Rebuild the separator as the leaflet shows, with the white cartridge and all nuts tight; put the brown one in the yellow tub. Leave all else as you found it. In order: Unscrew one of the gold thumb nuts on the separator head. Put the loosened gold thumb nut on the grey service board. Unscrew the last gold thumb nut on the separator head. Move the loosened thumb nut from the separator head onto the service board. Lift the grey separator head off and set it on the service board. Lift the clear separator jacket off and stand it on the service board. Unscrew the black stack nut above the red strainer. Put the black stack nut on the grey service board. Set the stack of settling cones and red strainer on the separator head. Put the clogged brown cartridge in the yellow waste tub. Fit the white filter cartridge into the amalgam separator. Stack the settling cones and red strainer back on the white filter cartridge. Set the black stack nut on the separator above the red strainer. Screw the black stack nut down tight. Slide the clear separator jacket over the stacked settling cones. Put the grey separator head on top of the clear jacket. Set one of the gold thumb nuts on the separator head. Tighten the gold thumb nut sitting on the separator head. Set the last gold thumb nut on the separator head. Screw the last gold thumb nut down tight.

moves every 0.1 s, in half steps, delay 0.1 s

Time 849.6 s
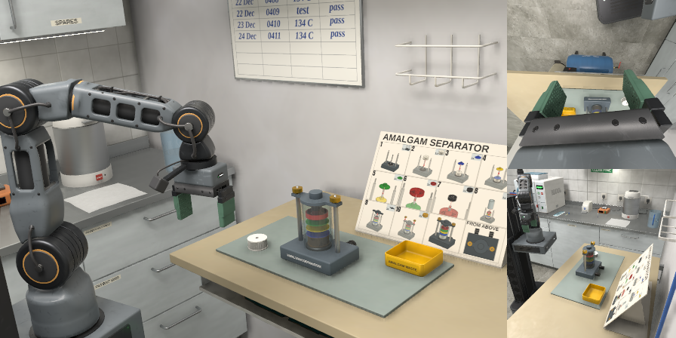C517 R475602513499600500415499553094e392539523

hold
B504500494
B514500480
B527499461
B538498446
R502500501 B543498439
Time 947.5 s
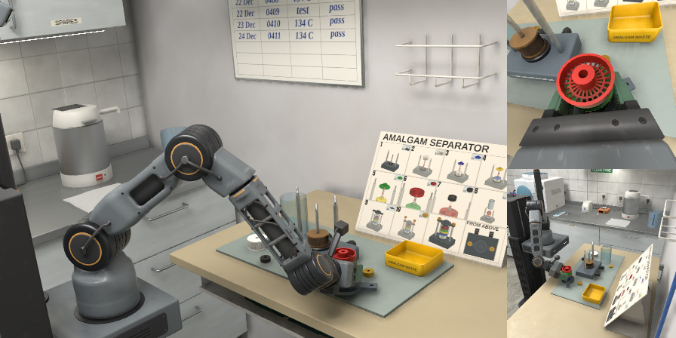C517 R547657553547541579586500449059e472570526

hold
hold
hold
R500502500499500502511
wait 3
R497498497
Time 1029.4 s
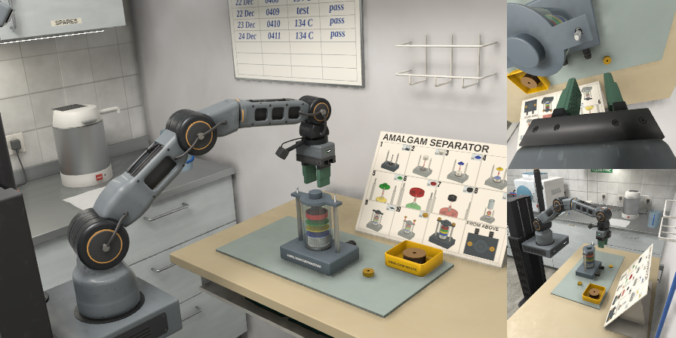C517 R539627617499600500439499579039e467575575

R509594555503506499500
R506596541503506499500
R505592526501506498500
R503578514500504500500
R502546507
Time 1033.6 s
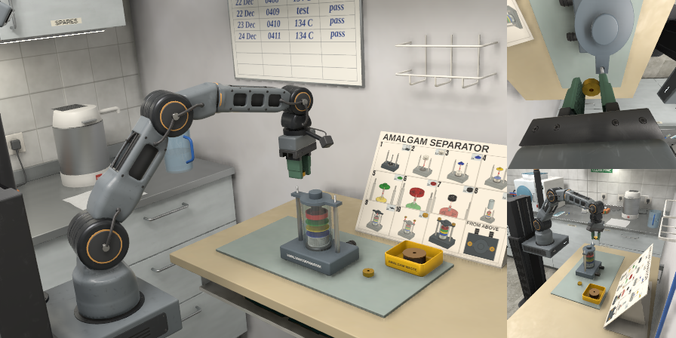C517 R526613604499600500455500411026e452555563

R492506486500396500500
R495512492500402500500
R497508497500440500500
R499502497498478499500
hold
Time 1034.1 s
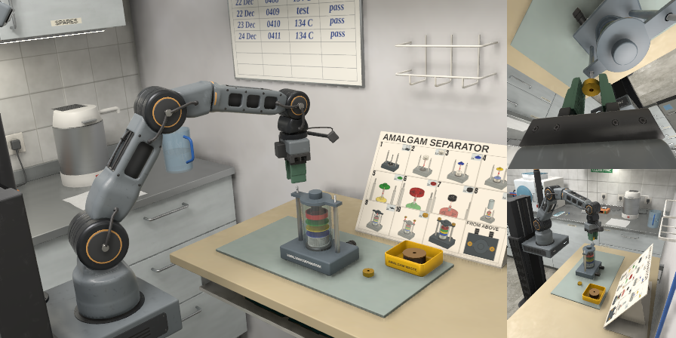C517 R524615602499600500528500404026e450553562

R500500500500500500500
hold
hold
R502506501
R501512503
R502516501
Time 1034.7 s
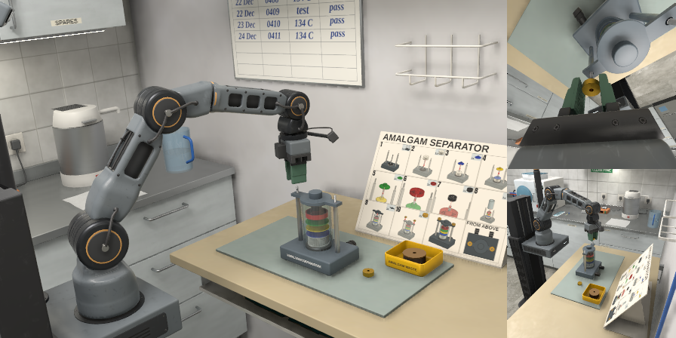C517 R524617602499600500529500404026e451554562

R500514500
R500512500
R500512500
R500508500
hold
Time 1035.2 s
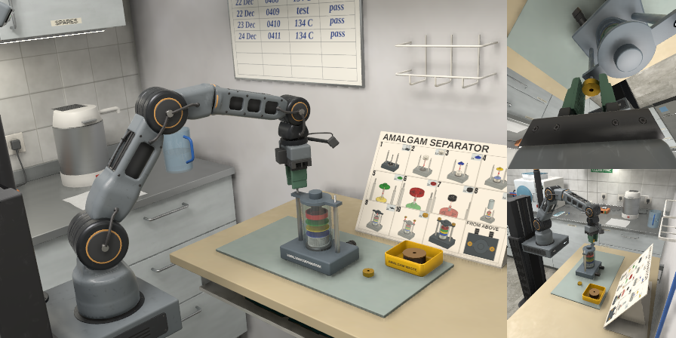C517 R524620602499600500529500404026e451554562

hold
hold
R500506500
R500512500
R500514500
R500512500500508500500
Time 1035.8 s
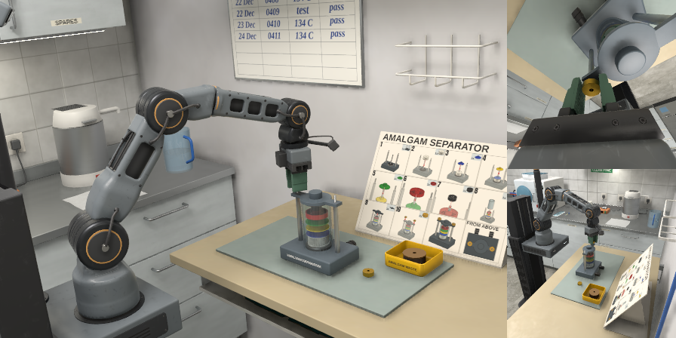C517 R524622602499600500529500404026e451554562

R500508500500548500500
R502502501500594500500
R502502501500616500500
R501502498500622500500
R501502498500622500500
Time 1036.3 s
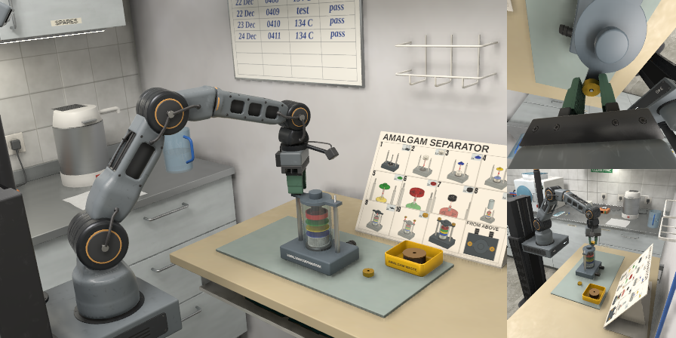C517 R524623602499600500442499419026e451554562

R501502498500620500500
R501502498500620500500
R501502498500622500500
R499502497500622500500
R498502499500622500500
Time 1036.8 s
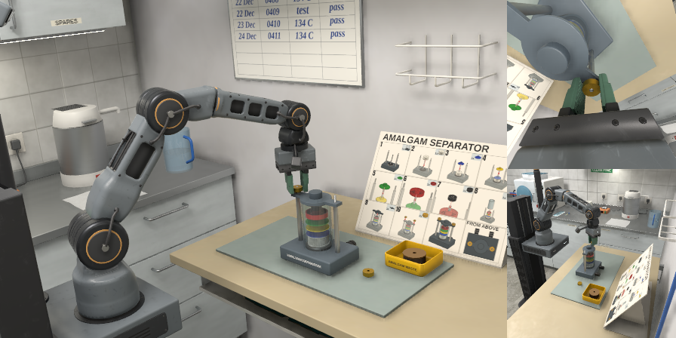C517 R524623602499600500400499506026e451554562

R498502499500622500500
R498500499502622501500
R498500499502622501500
R498500499502622501500
R500500500502622501500
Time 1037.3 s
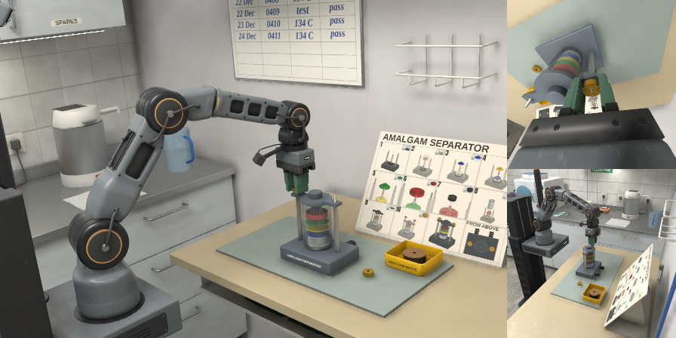C517 R524623602500600500462500593025e451554562

R499500502502620501500
R499500502502622501500
R499500502502622501500
R500500500502622501500
R500500500502620501500
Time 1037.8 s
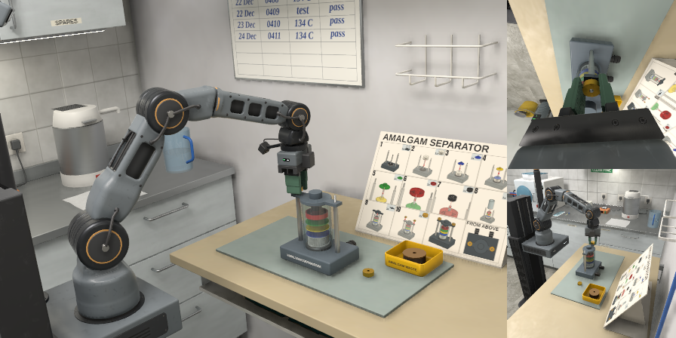C517 R524623602499600500567501575025e451554562

R500500500500622500500
R500500500500622500500
R500500500500622500500
R500500500500622500500
R500500500500622500500
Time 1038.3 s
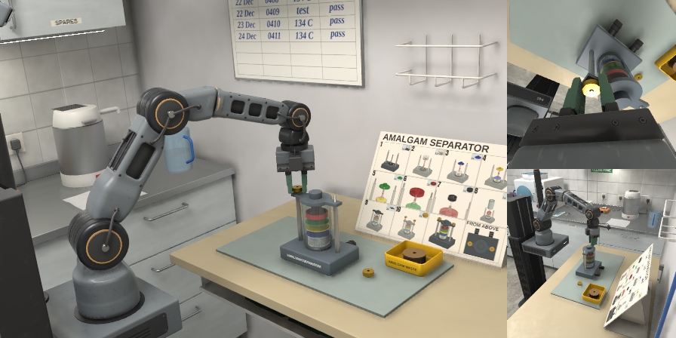C517 R524623602499600500596501472025e452554562

R500500500500614500510
R500500500500578500500
R500500500500528500500
R500500500500462500500
R500500500500408500500
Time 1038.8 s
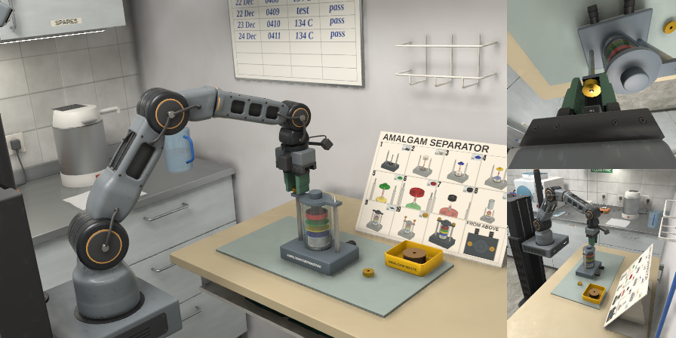C517 R524623602499600500575501433035e452554562

R500500500500382500500
R500500500500378500500
R500500500500378500500
R500500500500380500500
R500498500500380500500
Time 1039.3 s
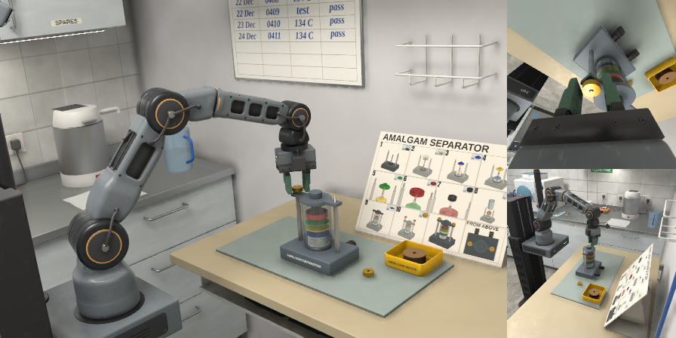C517 R524623602499600500589501546035e452554562

R500498500500378500500
R500500500500378500500
R500500500500378500500
R500500500500378500500
R498500499500380500500
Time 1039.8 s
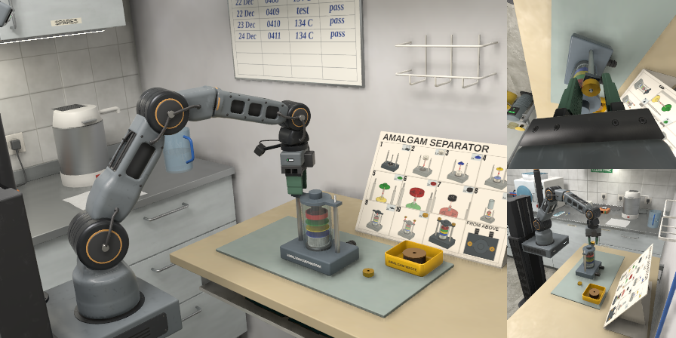C517 R524623602499600500496500600035e451554562

R500500500500380500500
R500500500500378500500
R500500500500378500500
R500500500500380500500
R500498500500380500500
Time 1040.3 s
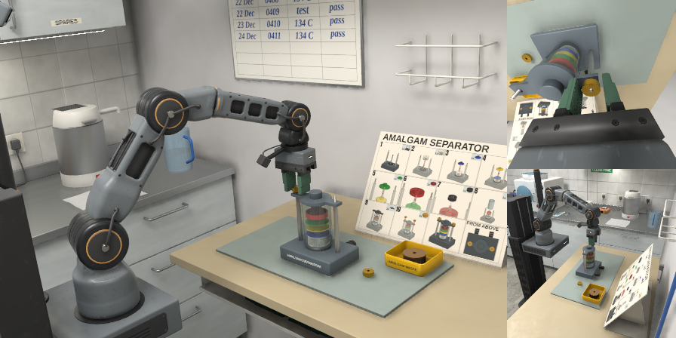C517 R524623602499600500414499550035e451554562

R500498500500378500500
R500500500500378500500
R500500500501378498500
R500500500501378498500
R498500499500380500500
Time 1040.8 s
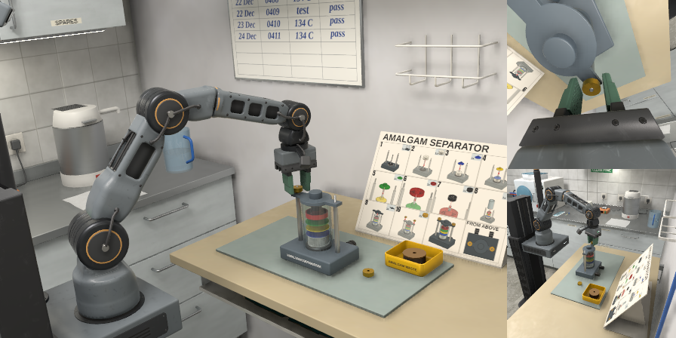C517 R524622602499600500424500435035e451554562

R500500500498380499500
R500500500500378500500
R500500500500378500500
R501500498500386500482
R500500500501422498500
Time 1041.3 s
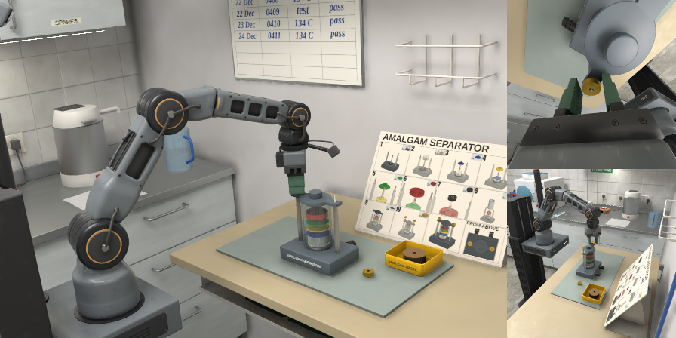C517 R524623602499600500520500402035e452554562

R500500500500462500500
R500498500500488500500
hold
hold
hold
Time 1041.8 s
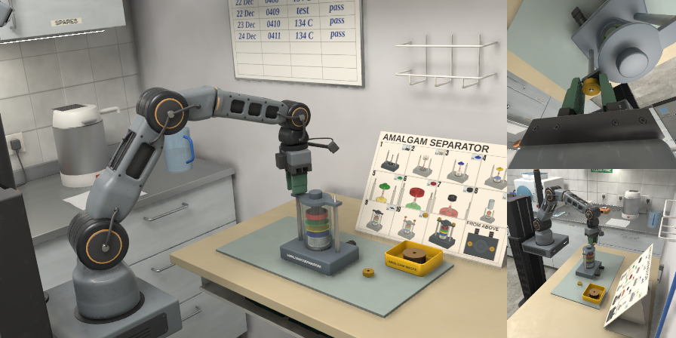C517 R524622602499600500529500404027e451554562

hold
R500500500500550500500
R500500500500600500500
R500500500500620500500
R500500500500620500500
R500500500500622500500
